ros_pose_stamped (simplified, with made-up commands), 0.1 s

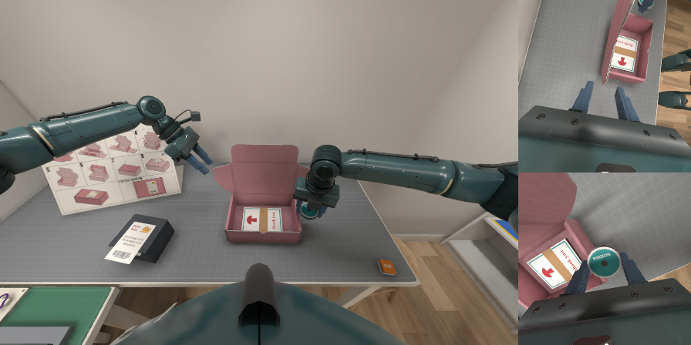R 433 -156 958, 9 -3 -100, -30 -95 0, 55. L 540 170 1051, -5 -55 -83, -100 3 4, 40. Base. Head 0 42. Camera 113 0 1407, 74 0 -67, 0 -100 0
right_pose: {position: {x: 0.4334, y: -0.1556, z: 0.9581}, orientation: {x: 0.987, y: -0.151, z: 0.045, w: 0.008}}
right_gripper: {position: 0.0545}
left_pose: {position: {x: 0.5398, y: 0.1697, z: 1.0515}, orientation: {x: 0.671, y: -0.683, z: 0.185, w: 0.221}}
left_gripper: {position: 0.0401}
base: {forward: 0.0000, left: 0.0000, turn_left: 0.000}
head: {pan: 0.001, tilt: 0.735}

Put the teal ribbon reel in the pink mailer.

right_pose: {position: {x: 0.4421, y: -0.1025, z: 0.9608}, orientation: {x: 0.987, y: -0.152, z: 0.045, w: 0.006}}
right_gripper: {position: 0.0496}
left_pose: {position: {x: 0.5400, y: 0.1697, z: 1.0516}, orientation: {x: 0.671, y: -0.683, z: 0.185, w: 0.221}}
base: {forward: -0.0001, left: -0.0001, turn_left: 0.000}
head: {pan: 0.001, tilt: 0.733}
